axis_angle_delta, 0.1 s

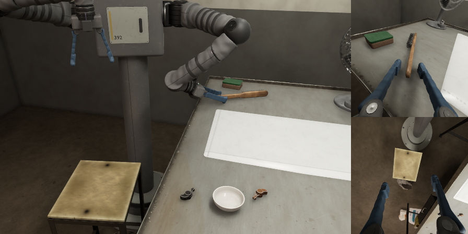R 399 -115 1111, 0 0 -100, -20 98 0, 124. L 230 417 870, -20 89 -42, 97 22 0, 50. Camera 1461 124 1442, -88 6 -48, 7 100 0

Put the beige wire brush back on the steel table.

right position: 0.5 0.3 -0.2; rotation: 0.56 -0.21 -0.80 1.3; gripper: 11.8
left position: 0.2 0.1 0.7; rotation: -0.94 0.09 0.32 0.3; gripper: 5.0
